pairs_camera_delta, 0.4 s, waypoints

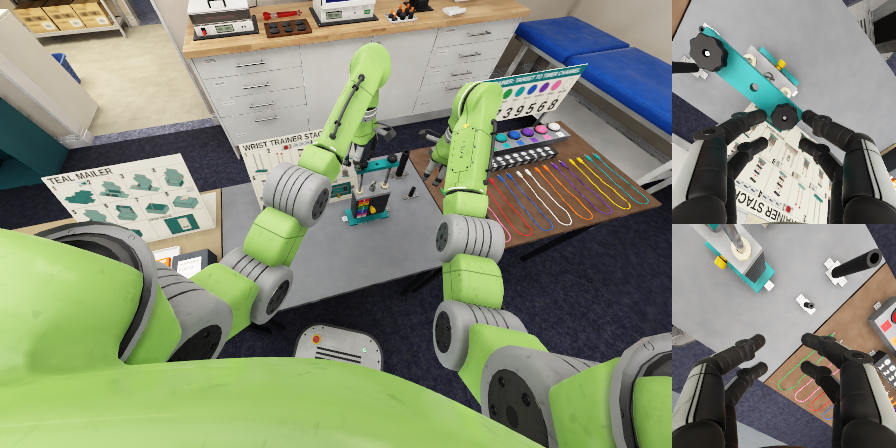R 314 -163 721, 2 40 92, 50 -80 34, 40, tips 19 -28 147, 18 28 147, -18 28 147, -18 -28 146. L 69 -196 683, 0 50 87, -56 72 -41, 38, tips 19 27 146, 18 -27 146, -18 -27 146, -18 26 146. Base. Camera 807, 0 -50 -87

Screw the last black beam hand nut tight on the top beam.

R: position x=+0 y=+0 z=+0 rotation rx=+0.0 ry=+0.1 rz=+0.0 grip=-1 thumb thumb_x=+0 thumb_y=-1 thumb_z=-1 index index_x=+0 index_y=+0 index_z=+0 middle middle_x=+0 middle_y=+1 middle_z=+0 ring ring_x=+0 ring_y=+0 ring_z=+0 | L: position x=-2 y=+3 z=-1 rotation rx=+0.0 ry=-5.7 rz=-9.8 thumb thumb_x=+0 thumb_y=+0 thumb_z=+0 index index_x=+0 index_y=+0 index_z=+0 middle middle_x=+0 middle_y=+0 middle_z=-1 ring ring_x=+0 ring_y=+0 ring_z=+0 | base forward=+0 left=+0 turn_left=+0.0
